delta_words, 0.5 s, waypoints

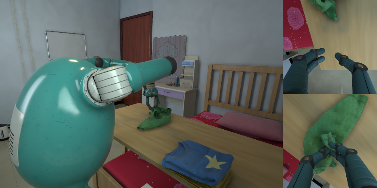R 84 359 1032, 12 99 1, -99 12 -2, 0, tips 0 -7 146, 12 5 148, -12 5 147. L 6 318 1263, 19 98 9, -85 21 -49, 25, tips 0 22 146, 12 -21 147, -12 -21 146. Base. Camera 1273, 0 24 97, 100 -1 0

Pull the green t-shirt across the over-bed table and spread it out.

R right 78 down 3 near 37 tipaway 3 ccw 34 tipleft 3t500520489i500483492m500485493 L right 0 open 1t500500500i500500500m500500500
